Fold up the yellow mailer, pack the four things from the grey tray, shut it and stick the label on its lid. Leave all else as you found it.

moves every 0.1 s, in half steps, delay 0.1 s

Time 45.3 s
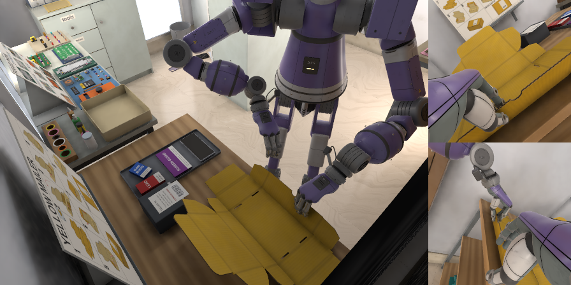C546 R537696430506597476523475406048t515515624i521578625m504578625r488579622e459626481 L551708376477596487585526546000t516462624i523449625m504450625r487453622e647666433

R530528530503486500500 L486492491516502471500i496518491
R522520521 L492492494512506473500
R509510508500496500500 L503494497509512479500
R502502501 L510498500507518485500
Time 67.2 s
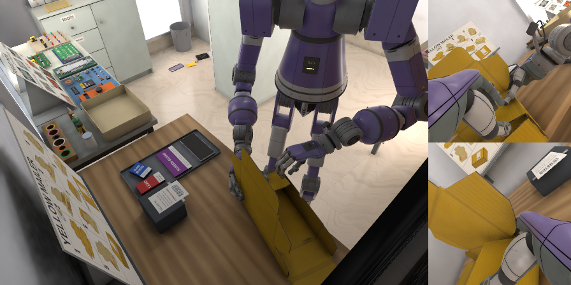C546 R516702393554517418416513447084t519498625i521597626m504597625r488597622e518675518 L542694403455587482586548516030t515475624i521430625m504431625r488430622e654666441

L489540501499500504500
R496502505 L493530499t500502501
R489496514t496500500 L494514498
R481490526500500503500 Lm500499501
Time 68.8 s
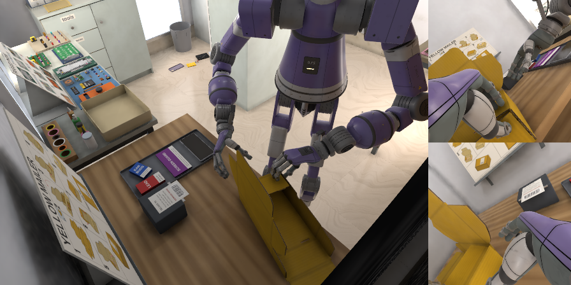C546 R504698415559534427421507439090t515494625i521599626m504600625r488600622e497661536 L540702405449584480583554515032t515476625i521430625m504429626r488430622e653667442

R516494508506476528500t500511499i500490499m500488500r500488500
R524492512507468539500t500510499i500491499m500488500r500488500
R527492514506464546500t500511500i500490500m500488500r500488500 L501504498t500497500
R530490514506460549500t500503500i500498500m500499500r500494500
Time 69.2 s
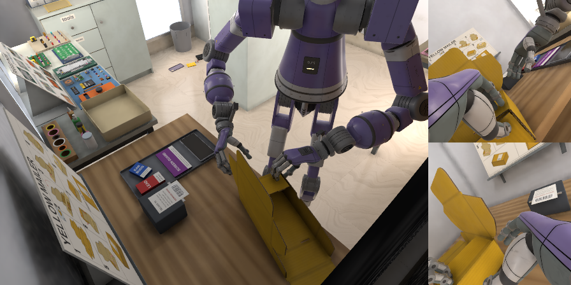C546 R507698417562548438431495428067t515506624i521588625m504587625r488587622e488656536 L539702405449584480583554514032t515477624i521430625m503430626r488430622e653667442

R530492511506462549500t500512500i500493500m500498500r500496500 Lm501504499
R529492503504464552500t500502500i500497500m500497500r500498500
R526496493498468553500t500504500i500495500e461478463 Lm501505498
R525496482494472555500t501508499i500494499e476494460
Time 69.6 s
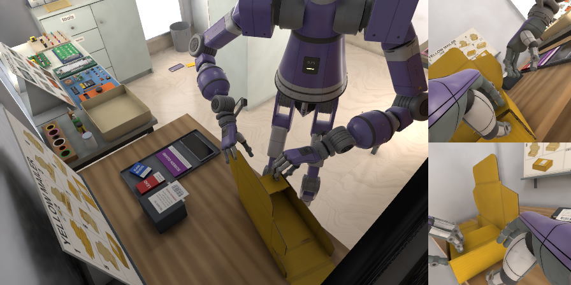C546 R513697420554572456459477412051t515515624i521581625m504582625r488580622e476648531 L540702405449584480583554514031t515476624i521430625m504430626r488430622e653667442

R522498477488474555500t500500501i500499500e489508463
R522500474487474554500t500499500e496514463 Lt499497500
R523502472487474554500e496514461
R523502469489474551500 Lm500504499
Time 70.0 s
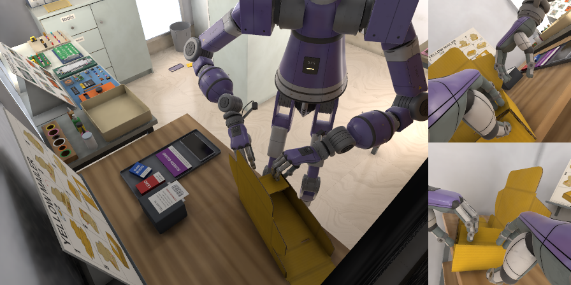C546 R517698416529587459491460409047t515517625i521578625m504579625r488579622e473648523 L540702405449584480583554515030t515476624i521430625m504431625r488430622e653667442

R522508464494476542500
R519512451501476524500 Lm499504499
R518514447508478509500 Lt500498499
R515514447510480503500
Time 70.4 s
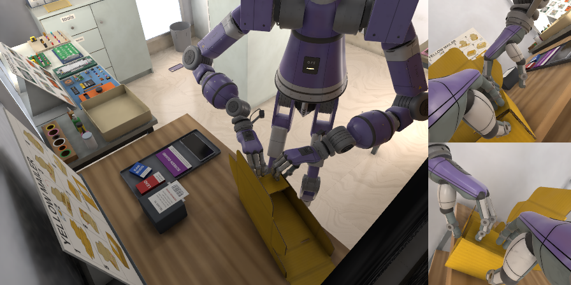C546 R522699408510590458520457412048t515515624i521579625m504579625r488579622e471650510 L540702405449584480583554515030t515475625i521430625m504431625r488430622e653667442

R514514457512484502500 L501498498501502498500m500504500
R509512476515492504500 L504484498501504498500
R503516490522496508500 L509466495501502498500m501501500
R505518494526496509500 L522456482505500494500m500497500
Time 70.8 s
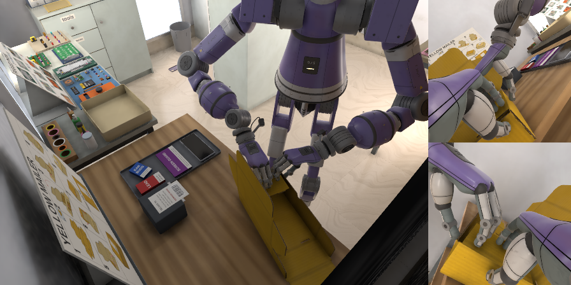C546 R524702399511594467531466411048t515515624i521579625m504578625r488579622e468647496 L540701405450584481584553514028t515475624i521430625m503434625r488430622e654666441

R505520494526496509500 L534458468510496490500t500499500m500496501
R505524494526496509500 L540458458513492487500t500501500
R504526495525496508500m500500501 L540464458513490487500
R503526497521496507500 L534472465510492490500t500502500
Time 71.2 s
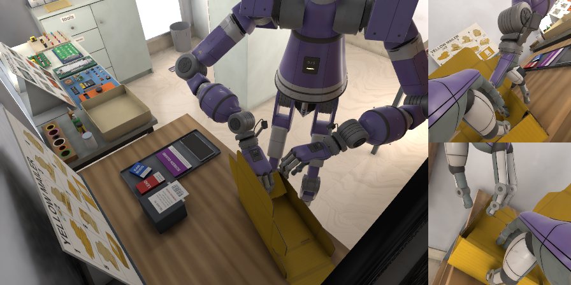C546 R525706399505599486536485408048t515515624i521579625m504579625r488579622e468644485 L547692399456588485586547519028t515474624i521430625m504431625r488430622e658662437

R501522498513498506500 L523482478508496494500
R501512498507500504500i500499500 L510490488
hold
Rm500499500
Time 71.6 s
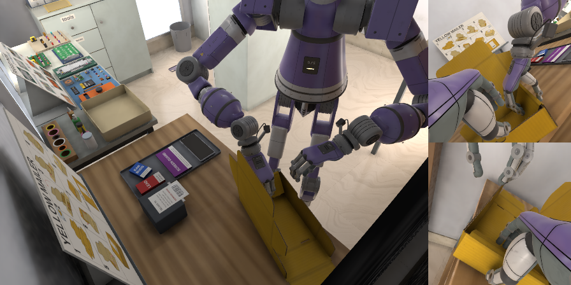C546 R525710398502600497538496407048t515515624i521579625m504579626r488579622e469644479 L552687394461591489588541525030t515476624i521430625m504431626r488430622e661658433

hold
R499500502t500504500r500495500
R497502503t500505500
R498504506502500501500r500495500
R498506506t500504500r500495500
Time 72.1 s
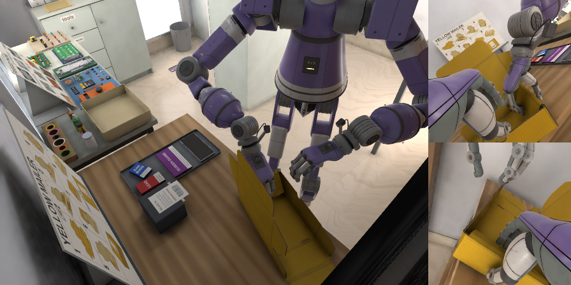C546 R525710399502600497537496407046t515518624i521578625m504579626r488576622e469644479 L552687394461591489588541525030t515476624i521430625m504431626r488430622e661658433

R498504506t500502500i500497500m500498500r500499500
R498504506503500500500t500505499i500495499m500497499r500498499
R498504506t500506499m500496499
R498506506t500506499
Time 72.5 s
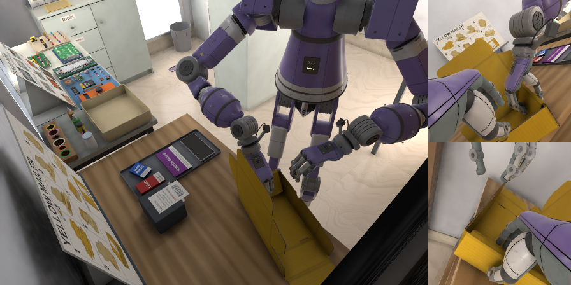C546 R525711400501600498538498407042t515521624i521577625m504577626r488574622e469644480 L552687394461591489588541525030t515476624i521430625m504431626r488430622e661658433

R498504506502500501500t500506499i500497500
R498504506t500506499i500496500m500497500
R498504506t500507499i500494500m500496500r500498500
R498504506t500507499i499493499m500495499r500499500
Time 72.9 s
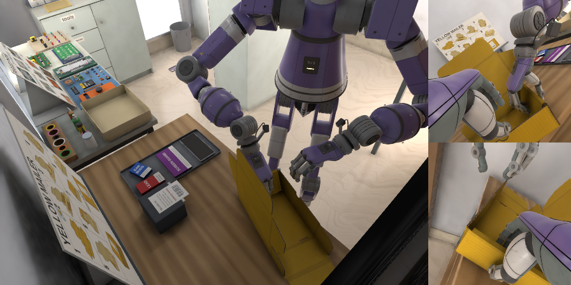C546 R524712401500600499538499407035t515525623i521575625m504575625r488573621e469644480 L552687394461591489588541525030t515476624i521430625m504431626r488430622e661658433

R496504505502500501500t501508499i499493499m500495499
R497502503t501508499i500492499m500495499r500499500
R499500502t501509498i500492499m500495499
R500498500t501510498i500492499m500495499
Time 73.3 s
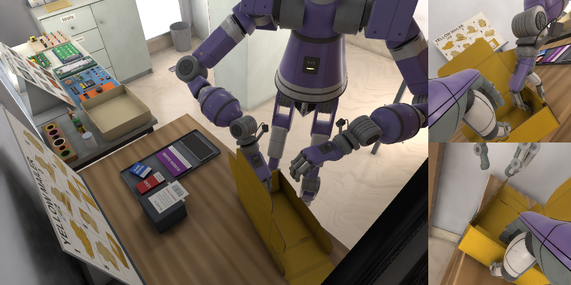C546 R524713402500600500538500407026t515530623i521570625m504571625r488572621e469644481 L552687394461591489588541525030t515476624i521430625m504431626r488430622e661658433

R500498500t501511497i500492498m500495499r500499500
Rt500511497i500492498m500495499r500499500
R498496499t500511497i500490498r500498500
Rt501512496m500495499
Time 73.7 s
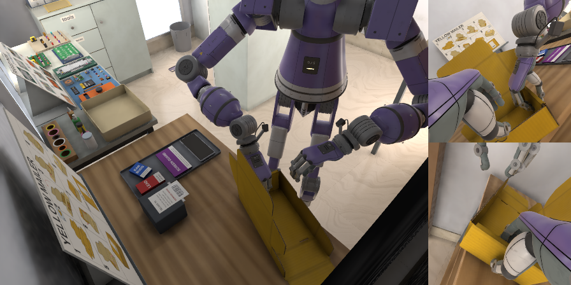C546 R524712403500600500538500407018t516534623i521567625m504567624r488570621e468643481 L552687394461591489588541525030t515476624i521430625m504431626r488430622e661658433

R500498500t501514495i499489497m500494499r500498500
R502498501t501516495i499488497m500494499r500498500
Rt501517494i499488496m500494498r500498500
R500498500t502518494i500487496m501493498r500498500
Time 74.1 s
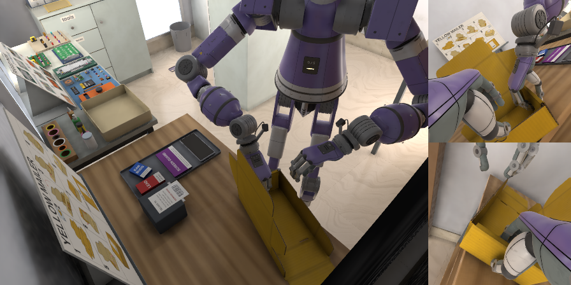C546 R524712403500600500538500407017t515534623i521566625m504566625r488568621e468643481 L552687394461591489588541525030t515476624i521430625m504431626r488430622e661658433

Rt502519493i500486496m501492498r500498500
R500498500t502520493i500486496r500498500
Rt502521492i499485495m500492498r500497500
Rt502522491i499485495m500492497
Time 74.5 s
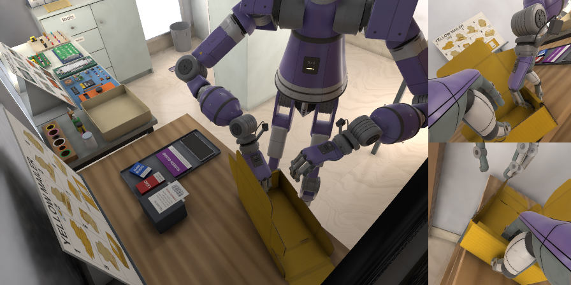C546 R524711403500600500538500407012t516537623i521563625m504564625r488566621e468643481 L552687394461591489588541525030t515476624i521430625m504431626r488430622e661658433

hold
Ri499485494m500492497r500497499
hold
hold
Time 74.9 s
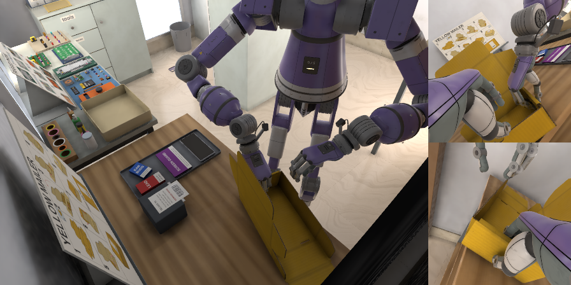C546 R524711403500600500538500407004t516541621i521560624m504561624r488563621e468643481 L552687394461591489588541525030t515476624i521430625m504431626r488430622e661658433

R500498500
Ri500485495m500493498r500499500
R500498500
R500498500
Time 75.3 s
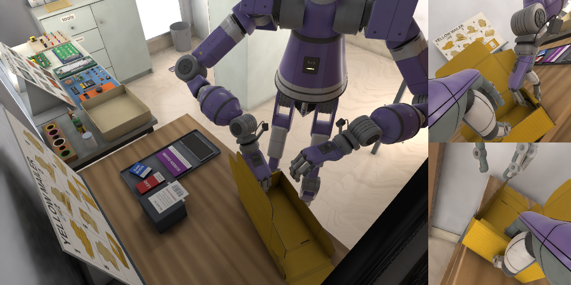C546 R524711403500600500538500407004t515541622i521560624m504561624r488562620e468643481 L552687394461591489588541525030t515476624i521430625m504431626r488430622e661658433

Rt502519492m501493497r500499500
hold
hold
Ri499485494m500492497r500498500
hold
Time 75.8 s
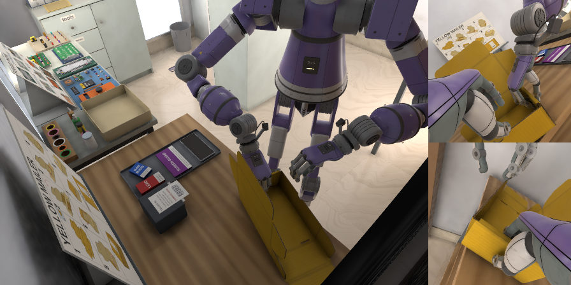C546 R524711403500600500538500407004t516541622i522560624m504560624r488561621e468643481 L552687394461591489588541525030t515476624i521430625m504431626r488430622e661658433

hold
Rt501510496i499492497m500496498
Rt500501500i499500500m501500500r500501500
Rt500499500i500501500m500501500r500502500
Rt500499500i500502500m500502500r500503500
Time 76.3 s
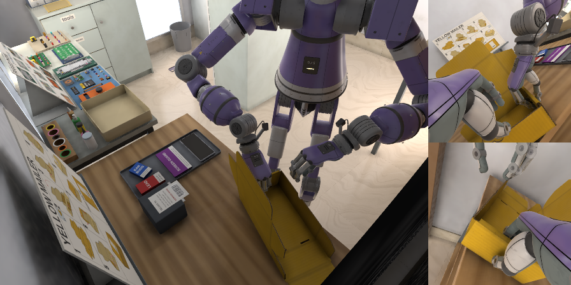C546 R524711403500600500538500407006t516539623i521560625m504561625r488561621e468643481 L552687394461591489588541525030t515476624i521430625m504431626r488430622e661658433

Rt500499500i500502500m500502500r500503500
Rt500498500i500502500m500503500r500503500
Rt500489500i500507500m500507500r500507500
Rt500488501r500505500
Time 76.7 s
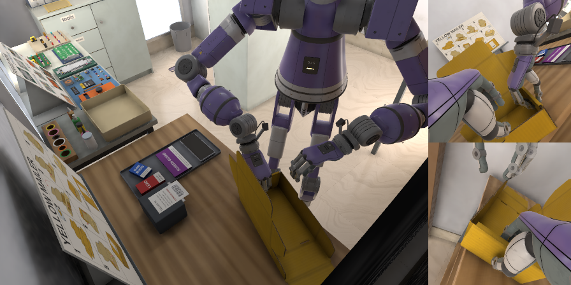C546 R524711403500600500538500407011t515537623i522563625m504564625r488565621e468643481 L552687394461591489588541525030t515476624i521430625m504431626r488430622e661658433

hold
Rt500495501
R498488499498500499500
R498466499497500497500
